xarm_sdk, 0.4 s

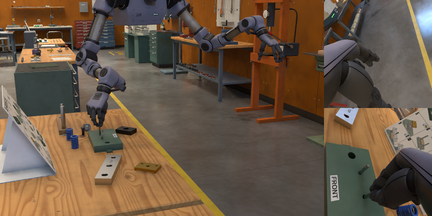R 388 -534 82, -5 -1 -100, 45 -89 -1, 0, tips 15 38 124, 21 49 125, 5 54 125, -12 42 58, -28 39 53. L 592 425 293, 0 0 -100, -100 0 0, 96, tips 15 12 123, 26 -105 124, 5 -106 125, -16 -106 122, -40 -102 103. Base. Camera 1823 -1418 571, -73 64 -25, 66 75 -1
right.set_servo_cartesian([388.0, -533.9, 81.7, -179.5, 2.7, 26.6])
right.set_gripper_position(0)
right.move_thumb(15.0, 38.3, 124.1)
right.move_index(20.5, 48.8, 125.0)
right.move_middle(5.0, 53.7, 125.2)
right.move_ring(-11.7, 42.2, 57.8)
right.move_little(-27.5, 39.2, 52.7)
left.set_servo_cartesian([592.4, 424.8, 292.6, -180.0, 0.0, -90.0])
left.set_gripper_position(850)
left.move_thumb(15.0, 12.0, 123.1)
left.move_index(25.9, -105.4, 124.4)
left.move_middle(5.0, -106.2, 125.3)
left.move_ring(-16.1, -106.3, 121.7)
left.move_little(-39.7, -102.0, 103.2)
base.move(0.0, 0.0, 0.0)

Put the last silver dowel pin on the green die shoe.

right.set_servo_cartesian([389.2, -534.1, 69.4, -179.6, 2.6, 26.6])
right.move_thumb(16.0, 46.3, 121.6)
right.move_index(20.5, 50.6, 125.0)
right.move_middle(5.0, 48.9, 122.8)
right.move_ring(-11.6, 42.2, 57.8)
left.set_servo_cartesian([592.6, 424.8, 292.8, -180.0, 0.0, -90.0])
base.move(-0.1, 0.0, 0.0)
